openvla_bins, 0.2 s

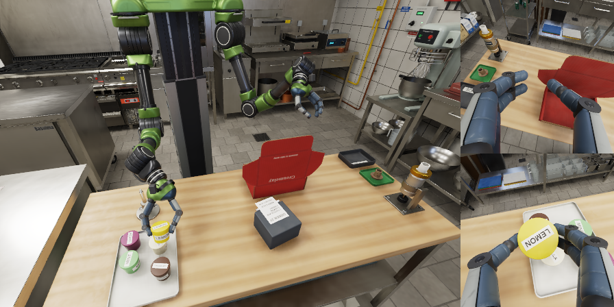R -209 230 641, 9 95 -30, -99 7 -8, 44, tips 0 -30 145, 12 31 147, -12 32 146. L 330 -161 842, 33 90 -28, -92 24 -31, 30, tips 0 24 146, 12 -23 146, -12 -23 146. Base. Camera 672, -1 -81 -58

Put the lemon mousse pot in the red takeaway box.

151 110 151 129 124 123 59 128 128 128 128 128 128 128 128 128 128 128 128 128 128 128 61 128 128 128 128 128 128 128 128 128 128 128 128
